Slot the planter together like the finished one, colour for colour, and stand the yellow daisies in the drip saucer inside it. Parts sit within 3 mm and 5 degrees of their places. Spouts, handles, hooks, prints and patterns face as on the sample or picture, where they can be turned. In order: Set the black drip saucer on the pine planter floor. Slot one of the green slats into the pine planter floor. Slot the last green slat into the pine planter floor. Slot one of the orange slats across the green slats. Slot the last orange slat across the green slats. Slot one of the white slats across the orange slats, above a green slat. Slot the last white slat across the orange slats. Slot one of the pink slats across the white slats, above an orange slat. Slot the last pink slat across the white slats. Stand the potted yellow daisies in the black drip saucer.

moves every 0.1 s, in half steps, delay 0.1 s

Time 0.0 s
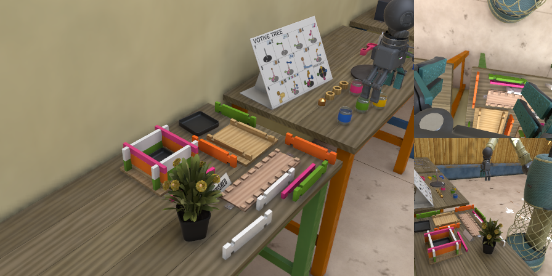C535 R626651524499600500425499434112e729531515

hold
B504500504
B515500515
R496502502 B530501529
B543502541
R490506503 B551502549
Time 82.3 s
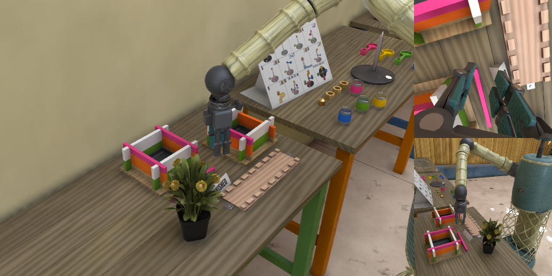C535 R509701525501600500534500406034e606581564

R463520476500464502500
R463520476500464500500
R464522478500464500500e467538488
R466526480500466500500
R472528483500474502500
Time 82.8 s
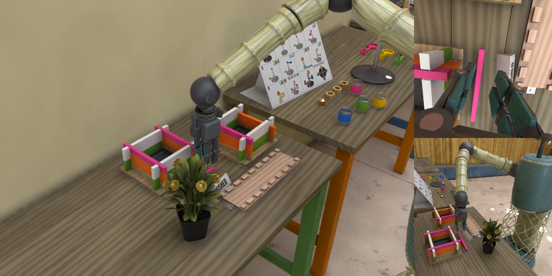C535 R499707519501600500564500423034e596590560

R479528486500480502500
R489524491500488500500
R496520498500496500500
R500512502
hold
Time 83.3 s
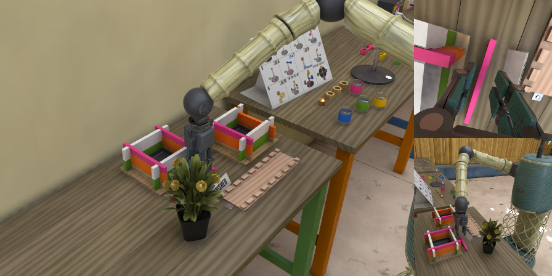C535 R495713517501600500574500432034e590596557

hold
hold
R493504491
R486512484
R480522480e479522488
R480532480500500502500
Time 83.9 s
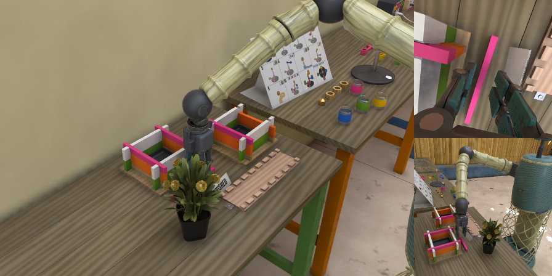C535 R493715516500600500573500432034e588597556

R487536486
R497534494
R500528498
R500518500
R500506500
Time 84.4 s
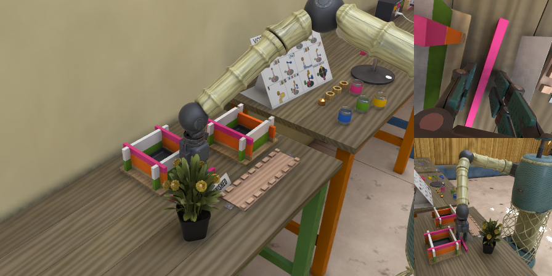C535 R491724513500600500573500432034e584603554

hold
hold
R500500500500500500466
hold
hold
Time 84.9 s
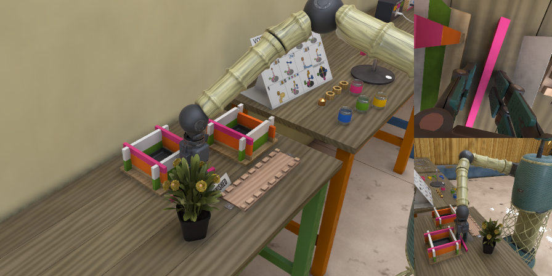C535 R491725513500600500573500432029e584603554

hold
hold
hold
R500484498
R504466500500502500500e511484507
R513448508500508500500e524470515
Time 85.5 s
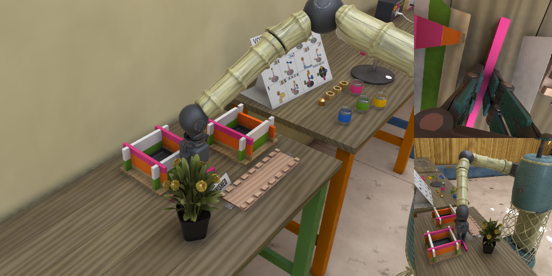C535 R491724513500600500573500432011e584602554

R527440513500514500500e532458518
R538432520500520500500e544448523
R548428524500522498500
R553424528498526498500
R557424531500528498500
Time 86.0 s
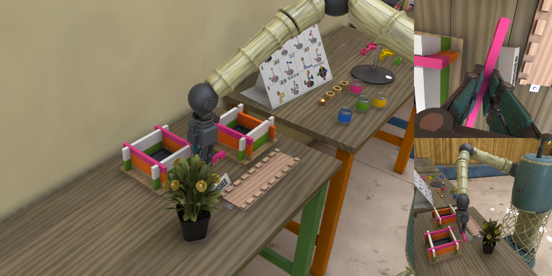C535 R498707517499600500563501422011e594590559

R558428535500530498500e568446526
R556434539500532498500e569454528
R555446545500534498500e568460526
R551458548500536498500e562466523
R546470554500536498500
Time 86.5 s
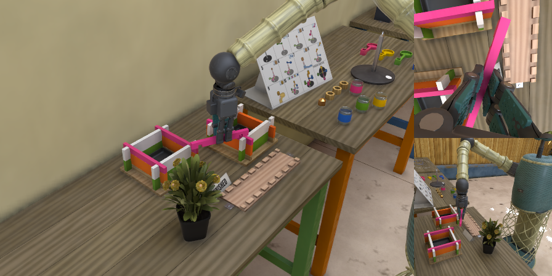C535 R514689527499600500538501408011e613575566

R544478557500536498500
R540486559500536498500e552488520
R537492563500536500500
R535500564500536500500
R533504566502536498500e538498516
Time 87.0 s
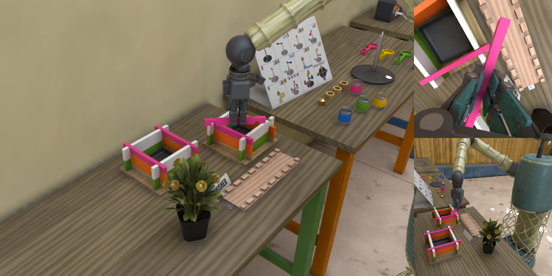C535 R526683542500600500505500400011e628570571

R529510566502534498500
R527514567500534500500
R529516568500536500500
R529516568502536500500e530508516
R527516565502534500500e530512518
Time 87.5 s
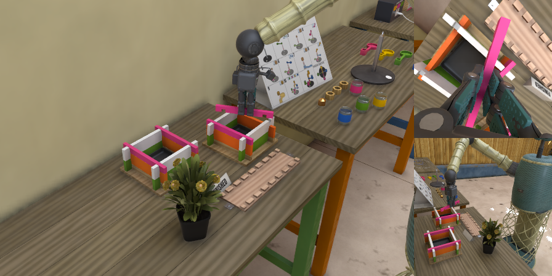C535 R534686561500600500471500404011e638571576

R527520567500534500500e524510515
R525522563500534500500e519510512
R524524557502530498500e517512510
R519526546502524500500
R513526532502518500500
